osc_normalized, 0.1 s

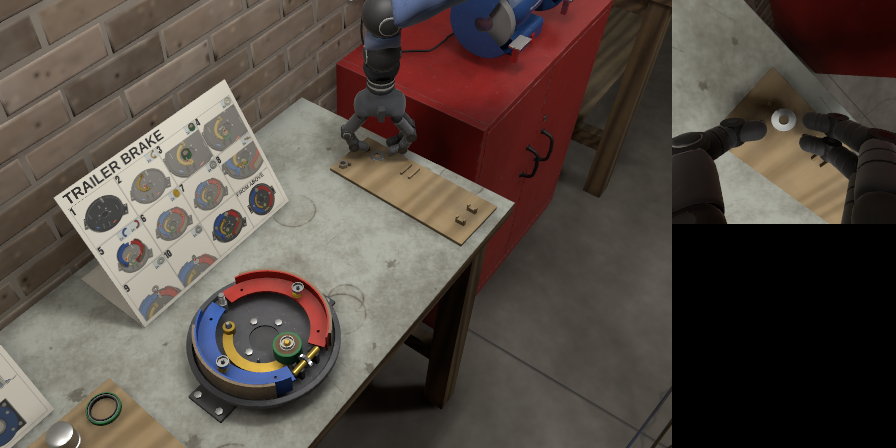R 803 -548 31, 0 0 -100, -95 -32 0, 39, tips 0 -32 159, 15 30 160, -15 30 161. Base. Camera 519 645 1140, 21 -63 -74, -95 -30 -1

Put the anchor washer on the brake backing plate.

[0.000, 0.002, -0.033, 0.000, 0.000, 0.000, 0.49, 0.000, 0.000, 0.000, 0.000, 0.000, 0.000, 0.000, 0.000, 0.000, 0.000, 0.000, 0.000]
